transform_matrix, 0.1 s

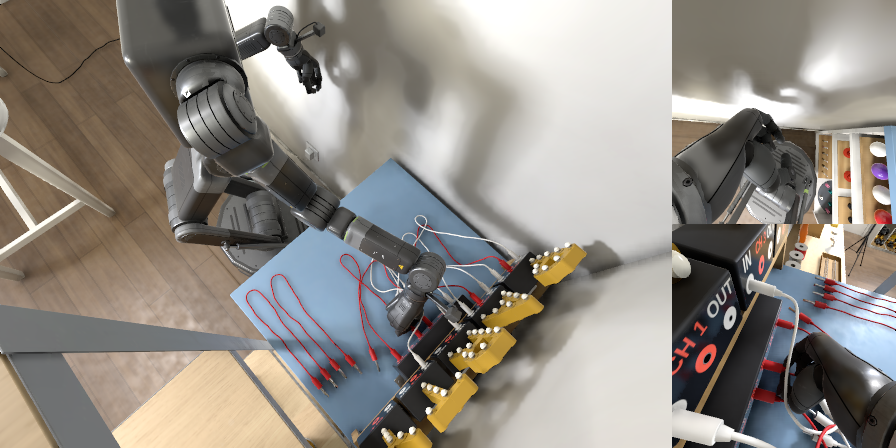R 315 -620 10, 33 -28 -90, -92 -32 -24, 0, tips 16 42 106, 19 52 109, 6 45 63, -10 43 56, -22 42 51. L 260 116 110, 3 -64 -77, -54 -66 53, 8, tips 18 -31 106, 18 -63 108, 7 -44 74, -10 -41 66, -21 -39 60. Base. Camera 77 -608 940, 13 33 -94, 96 -30 3
right matrix: 0.225 -0.917 0.330 0.315 -0.905 -0.322 -0.277 -0.620 0.361 -0.236 -0.902 0.010; gripper: 0.000; thumb: 0.016 0.042 0.106; index: 0.019 0.052 0.109; middle: 0.006 0.045 0.063; ring: -0.010 0.043 0.056; little: -0.022 0.042 0.051
left matrix: 0.841 -0.540 0.029 0.260 -0.399 -0.657 -0.640 0.116 0.365 0.527 -0.768 0.110; gripper: 0.008; thumb: 0.018 -0.031 0.106; index: 0.018 -0.063 0.108; middle: 0.007 -0.044 0.074; ring: -0.010 -0.041 0.066; little: -0.021 -0.039 0.060
base: 0.000 0.000 0.000

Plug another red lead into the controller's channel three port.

right matrix: 0.228 -0.913 0.338 0.324 -0.898 -0.331 -0.290 -0.634 0.377 -0.238 -0.895 0.018; thumb: 0.021 0.061 0.091; index: 0.025 0.031 0.091; little: -0.021 0.042 0.051
left matrix: 0.841 -0.540 0.029 0.260 -0.400 -0.658 -0.638 0.116 0.364 0.526 -0.769 0.110; index: 0.018 -0.064 0.108; middle: 0.007 -0.043 0.074; ring: -0.010 -0.040 0.065
